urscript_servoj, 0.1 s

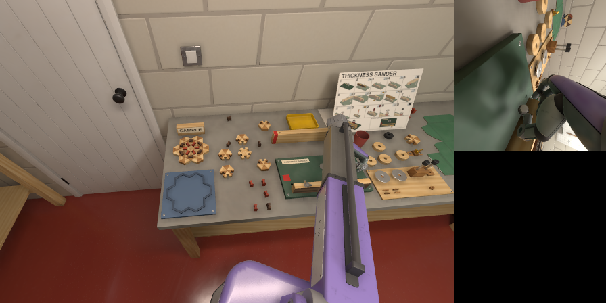R joints 3 77 269 -47 -108 53, 662 -160 43, -76 -11 -64, 22 -97 -10, 17, tips 17 23 104, 17 74 105, 7 36 86, -9 31 78, -18 32 70. Torso joints 699. Base. Camera 27 196 831, 57 20 -80, 33 -94 0
servoj([0.0467, 1.3494, 0.269, -0.8123, -1.8835, 0.9180])
rq_move(209)
set_thumb([0.017, 0.023, 0.104])
set_index([0.017, 0.074, 0.105])
set_middle([0.007, 0.036, 0.086])
set_ring([-0.009, 0.031, 0.078])
set_little([-0.018, 0.032, 0.070])
set_torso([0.699])
set_base([0.000, 0.000, 0.0000])

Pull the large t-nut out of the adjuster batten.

servoj([0.0452, 1.3390, 0.264, -0.8225, -1.8720, 0.9084])
rq_move(214)
set_thumb([0.017, 0.025, 0.103])
set_index([0.017, 0.071, 0.104])
set_middle([0.007, 0.036, 0.085])
set_ring([-0.009, 0.031, 0.077])
set_little([-0.017, 0.032, 0.070])
